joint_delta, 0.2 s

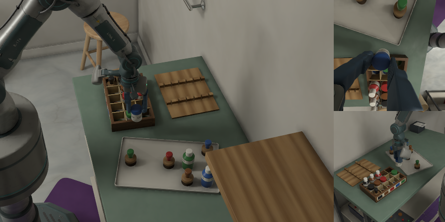R joints 16 35 116 -2 29 -68, 493 -140 137, 0 -2 -100, -80 59 -1, 41. Torso joints 277. Base. Camera -155 -1238 1432, 42 56 -72, 82 -57 4

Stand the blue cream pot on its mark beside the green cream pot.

R434498494510509557497 B500500500
